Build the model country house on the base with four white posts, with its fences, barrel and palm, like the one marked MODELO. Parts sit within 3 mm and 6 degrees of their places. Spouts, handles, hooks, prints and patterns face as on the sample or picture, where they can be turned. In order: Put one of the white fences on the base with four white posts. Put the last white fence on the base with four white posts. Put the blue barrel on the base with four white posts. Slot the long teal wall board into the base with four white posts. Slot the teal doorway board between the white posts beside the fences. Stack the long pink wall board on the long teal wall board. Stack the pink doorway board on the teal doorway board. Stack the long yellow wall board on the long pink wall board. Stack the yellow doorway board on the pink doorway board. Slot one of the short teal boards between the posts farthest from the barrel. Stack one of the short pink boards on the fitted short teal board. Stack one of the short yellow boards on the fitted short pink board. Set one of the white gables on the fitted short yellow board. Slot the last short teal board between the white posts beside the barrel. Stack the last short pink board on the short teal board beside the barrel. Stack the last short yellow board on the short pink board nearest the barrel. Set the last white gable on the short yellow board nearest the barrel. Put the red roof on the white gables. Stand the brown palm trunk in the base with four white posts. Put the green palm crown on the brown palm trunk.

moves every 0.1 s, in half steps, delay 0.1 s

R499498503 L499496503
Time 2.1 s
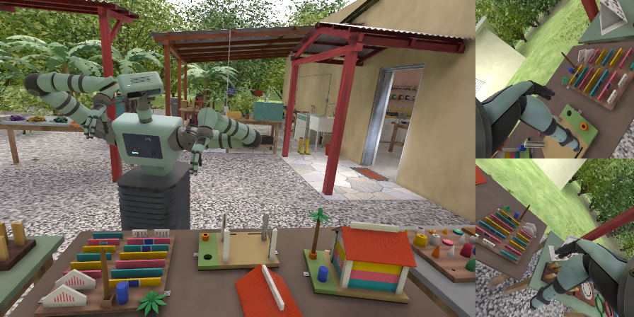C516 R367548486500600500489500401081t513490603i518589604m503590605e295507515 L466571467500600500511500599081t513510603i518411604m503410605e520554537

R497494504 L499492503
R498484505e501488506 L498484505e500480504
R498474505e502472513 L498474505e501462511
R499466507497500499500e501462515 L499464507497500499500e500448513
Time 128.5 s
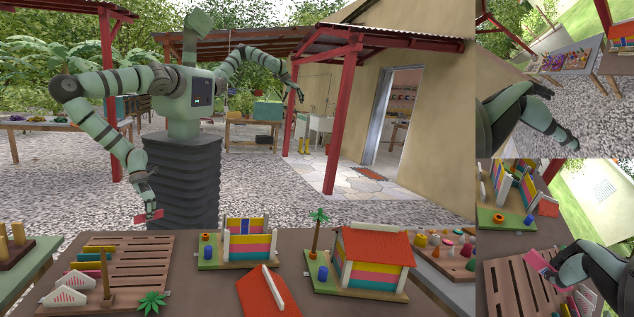C516 R432606442499600500565501424002t513530604i518545605m503546605e369507446 L575510596500600500408500538081t513510603i518411604m503410605e503444653

R603472502502466499500e557504457
R603474502502468499500e557508462
R601474503502470499500e557510466
R604476504502472499500e561520471
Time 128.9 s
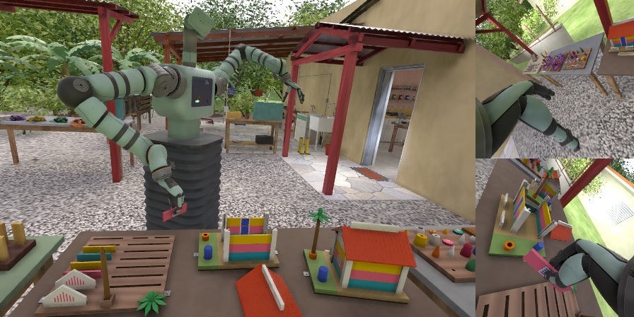C516 R457600442499600500584501446002t513530604i518545605m503546605e385509435 L576510596500600500408500538081t513510603i518411604m503410605e503444653

R604478504500472500500e562522473
R603480502499472498500e566522475
R603480502501474497500
R605482503502476499500
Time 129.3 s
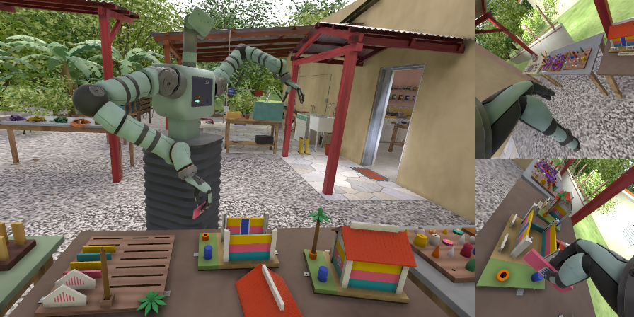C516 R480597443499600500593501464002t513530604i518545605m503546605e399514429 L576510596500600500408500538081t513510603i518411604m503410605e503444653

R604484504500476500500
R604482504500476500500
R604484504499478498500
R604486504499478498500
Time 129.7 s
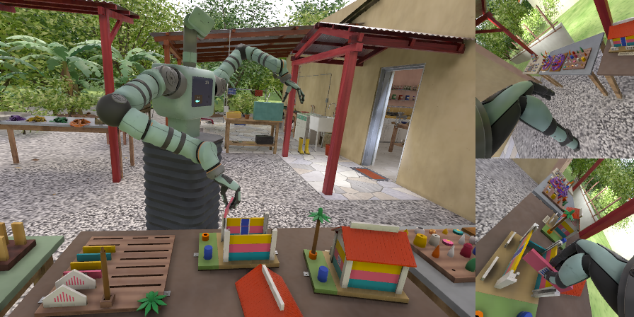C516 R504594444499600500598501482002t513530604i518545605m503546605e417519427 L576510596500600500408500538081t513510603i518411604m503410605e503444653

R604488504502476499500
R601494503502474499500
R595506504499470498500
R581516504499468498500
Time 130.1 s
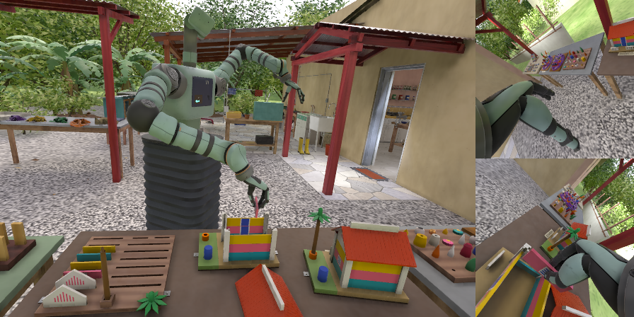C516 R527594444499600500600501502002t513530604i518545605m503546605e438521428 L576510596500600500408500538081t513510603i518411604m503410605e502444653

R554526501499480498500
R525532501499492498500
R507520501
R498504501
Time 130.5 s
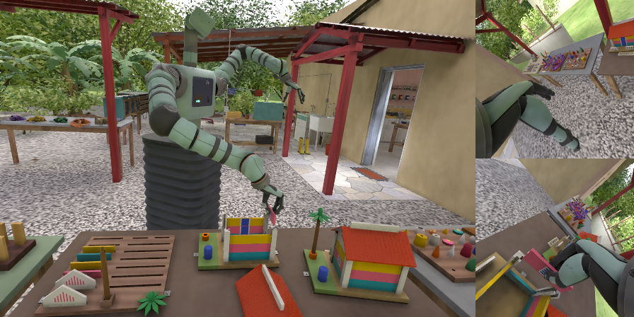C516 R535600445499600500599500512002t513530604i518545605m503546605e447524432 L576510596500600500408500538081t513510603i518411604m503410605e502445654

hold
hold
hold
hold
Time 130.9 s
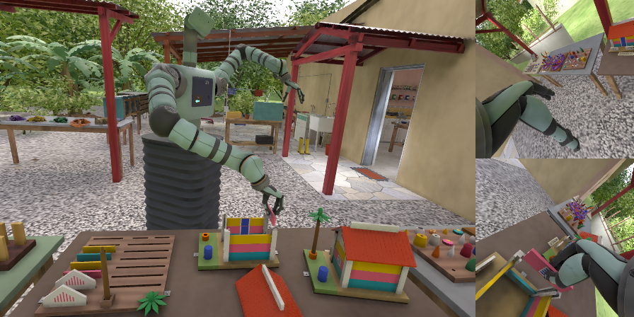C516 R535600445500600500599500512002t513530604i518545605m503546605e447524432 L576510596500600500408500538081t513510603i518411604m503410605e502444654

R496498502
Rt500508498
hold
hold
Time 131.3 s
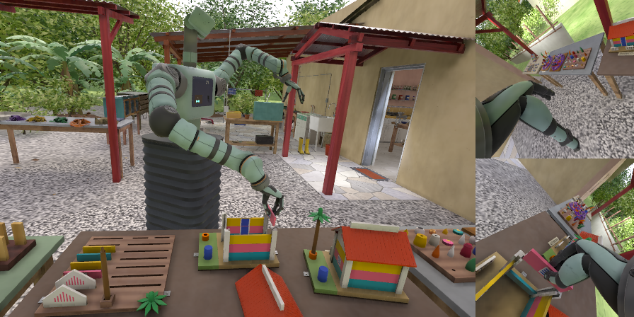C516 R535600445500600500599500512002t512530604i518544605m503546605e447524432 L576510596500600500408500538081t513510603i518411604m503410605e502444654

R498500501503500492500
R498502501507502486500
R496506500506502488500
R498508501
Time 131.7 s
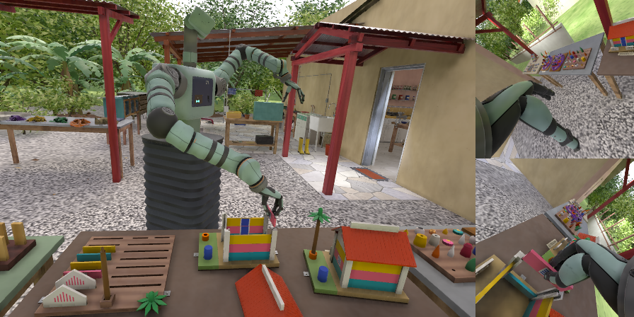C516 R535602445507600503599493511002t512530604i518544605m503546605e444526432 L576510596500600500408500538081t513510603i518411604m503410605e502444654

R498512501
R498512501
R498508501
hold
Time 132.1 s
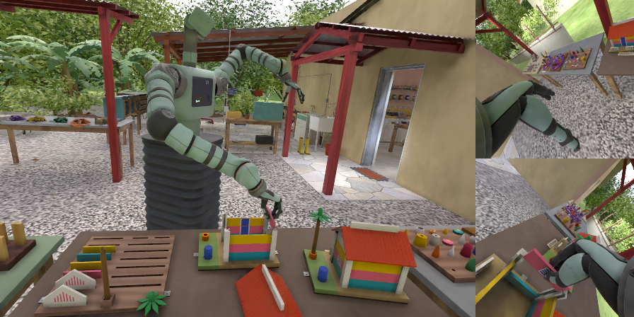C516 R535604445507600504599493511002t512530604i518544605m503546605e445528433 L576510596500600500408500538081t513510603i518411604m503410605e502444654

hold
hold
R498484501
R498474501
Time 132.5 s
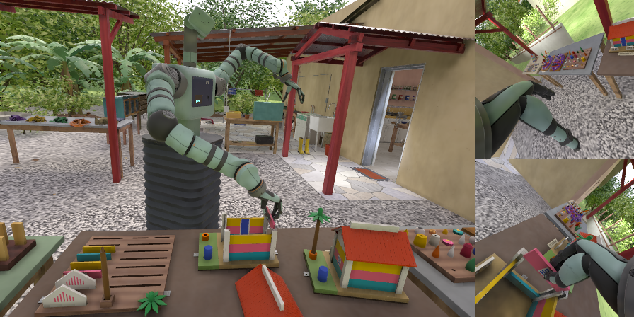C516 R535603445507600504599493511002t512530604i518544605m503546605e444527432 L576510596500600500408500538081t513510603i518411604m503410605e502444654

R498472501
R498474501
R498482501
hold
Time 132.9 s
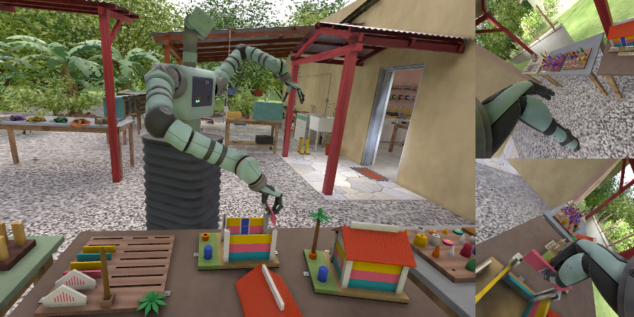C516 R535599445507600503599493511002t512530604i518544605m503546605e443525431 L576510596500600500408500538081t513510603i518411604m503410605e502444654

hold
hold
R499508503492504502500t501509497
R500516504486508502500
R499514503489506501500
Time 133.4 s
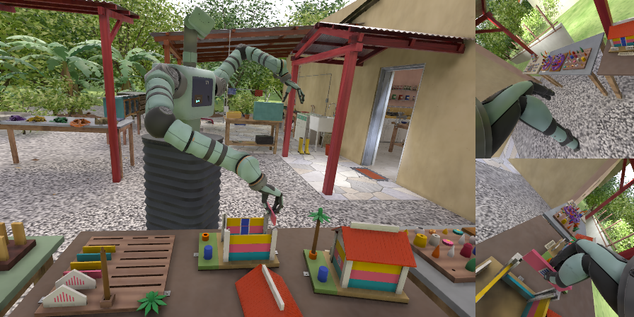C516 R535600445506600499599494509002t512530604i518544605m503546605e443528432 L576510596500600500408500538081t513510603i518411604m503410605e502444654

R498510501
R498510501
R498512501
R498508501
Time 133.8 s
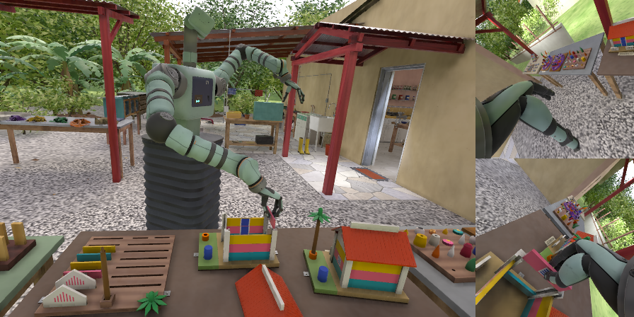C516 R535603445506600496600494508002t512530604i518544605m503546605e444529433 L576510596500600500408500538081t513510603i518411604m503410605e502444654

hold
hold
hold
R500510500498500501500
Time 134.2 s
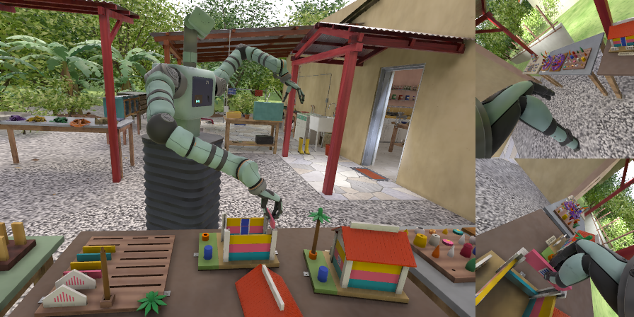C516 R535605445506600496600494508002t512530604i518544605m503546605e444530434 L576510596500600500408500538081t513510603i518411604m503410605e502444654

R500526500499500503500
R498536501
R498542501
R497552499
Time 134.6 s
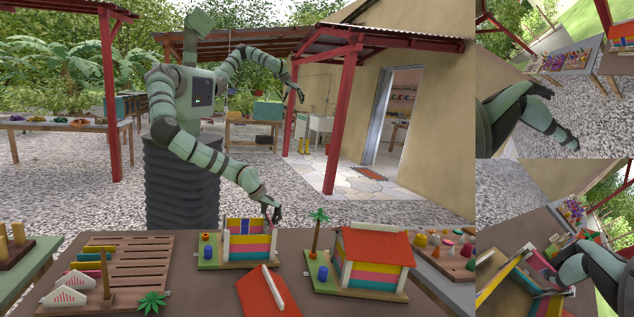C516 R535613445505600496600496508002t512530604i518544605m503546605e446534437 L576510596500600500408500538081t513510603i518411604m503410605e502444654

R498556501
R498544501
R498528501t501507498i499495498
Rt500502499i500498499m500499499
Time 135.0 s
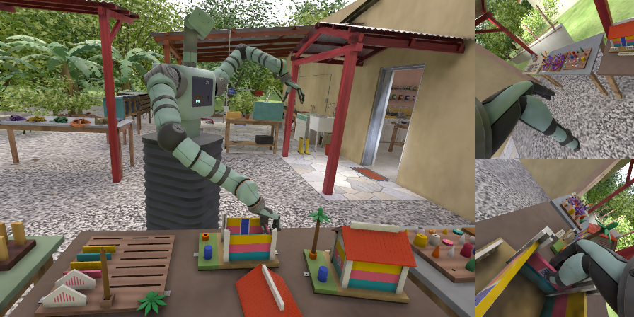C516 R535623445505600496600496508002t512530604i518544605m503546605e450538441 L576510596500600500408500538081t513510603i518411604m503410605e502444654

Rt500499500i500501500m500501500
Rt500499500i500501500m500502500
Rt500498500i500502500m500502500
Rt500498500i500502500m500503500
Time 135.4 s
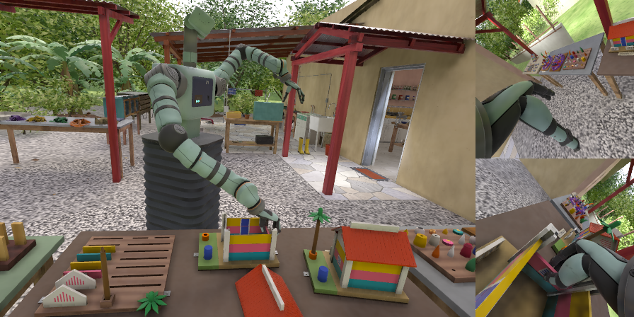C516 R535623445505600496600496508006t512528604i518546605m503547605e450539441 L576510596500600500408500538081t513510603i518411604m503410605e502444654

Rt500495500i500507500m500507500
Ri500508500
Rt501498500
Ri500503500
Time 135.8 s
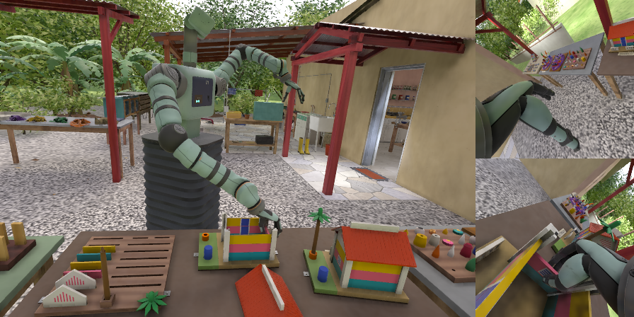C516 R535623445505600496600496508017t512524604i518553605m503554605e450539441 L576510596500600500408500538081t513510603i518411604m503410605e502444654

R497480499e498488490
R496460500e487482482
R486454502500510500500e465494483
R470456501500526500500
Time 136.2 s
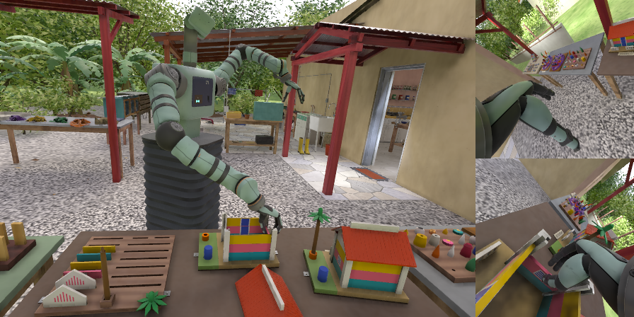C516 R534617445504600496600496505017t513524604i518554605m503554605e446537438 L576510596500600500408500538081t513510603i518411604m503410605e502444654

R444464493502532499500
R418476490502532499500
R403490491502528499500
R398498491500524500500
